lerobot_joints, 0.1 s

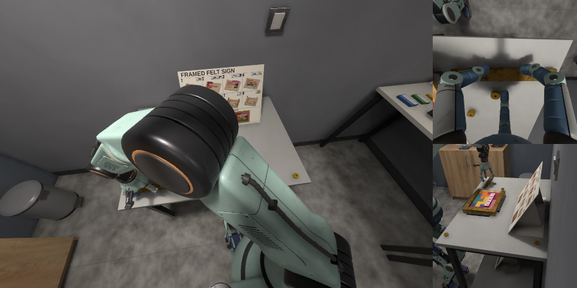R joints -59 37 93 -12 44 6, 250 470 42, 0 1 -100, 48 88 1, 61, tips 0 -39 146, 33 19 146, -34 19 147. Torso joints 203. Base. Camera 44 200 656, 52 -7 -85, -14 -99 0
{"j1.pos": -59.2, "j2.pos": 37.4, "j3.pos": 93.1, "j4.pos": -12.3, "j5.pos": 44.5, "j6.pos": 6.2, "grip.pos": 43, "thumb_x.pos": 0.0, "thumb_y.pos": -38.8, "thumb_z.pos": 146.3, "index_x.pos": 32.7, "index_y.pos": 18.6, "index_z.pos": 146.4, "middle_x.pos": -33.9, "middle_y.pos": 19.0, "middle_z.pos": 146.6, "t1.pos": 202.6, "forward.pos": 0.0, "left.pos": 0.0, "turn_left.pos": 0.0}

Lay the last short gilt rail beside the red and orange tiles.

{"j1.pos": -58.9, "j2.pos": 38.3, "j3.pos": 93.7, "j4.pos": -12.6, "j5.pos": 43.0, "j6.pos": 6.2, "grip.pos": 43, "thumb_x.pos": 0.0, "thumb_y.pos": -39.2, "thumb_z.pos": 146.3, "index_x.pos": 33.4, "index_y.pos": 19.3, "index_z.pos": 146.1, "middle_x.pos": -34.0, "middle_y.pos": 19.2, "middle_z.pos": 146.1, "t1.pos": 202.6, "forward.pos": -0.1, "left.pos": 0.1, "turn_left.pos": 0.0}
